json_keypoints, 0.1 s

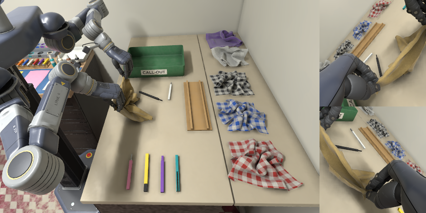R 372 -74 105, 8 3 -100, 93 37 8, 0, tips 15 39 124, 21 51 126, 5 50 125, -13 47 121, -28 49 109. L 374 127 108, 8 -3 -100, -92 38 -8, 0, tips 16 -40 125, 21 -53 126, 6 -49 126, -12 -47 122, -28 -48 109. Base. Camera 602 -637 641, -7 71 -70, 100 4 -7
{"right": {"points": [362.3, -77.4, 224.8, 362.3, -77.2, 104.3, 380.8, -69.8, 106.0], "thumb": [14.7, 39.0, 124.2], "index": [21.1, 50.7, 125.7], "middle": [4.8, 50.2, 124.9], "ring": [-12.9, 47.4, 121.5], "little": [-27.8, 49.0, 109.4]}, "left": {"points": [364.4, 129.9, 227.2, 364.5, 130.4, 106.8, 383.0, 122.9, 108.4], "thumb": [16.4, -40.2, 124.9], "index": [20.8, -52.7, 125.8], "middle": [5.5, -49.1, 126.2], "ring": [-12.4, -47.2, 121.8], "little": [-28.0, -48.5, 109.1]}, "base": [0.0, 0.0, 0.000]}

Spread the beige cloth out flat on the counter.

{"right": {"points": [362.8, -80.1, 228.2, 363.7, -80.0, 107.8, 382.4, -72.5, 109.6], "thumb": [20.1, 76.8, 102.9], "index": [19.1, 28.3, 114.3], "middle": [5.0, 40.1, 119.4], "ring": [-12.9, 47.3, 121.5], "little": [-27.8, 49.7, 109.3]}, "left": {"points": [364.9, 128.1, 230.5, 366.0, 127.6, 110.1, 384.5, 120.1, 112.0], "thumb": [20.6, -80.0, 102.4], "index": [19.1, -30.5, 114.7], "middle": [4.9, -36.7, 119.0], "ring": [-12.4, -47.1, 121.8], "little": [-27.9, -48.5, 109.1]}}
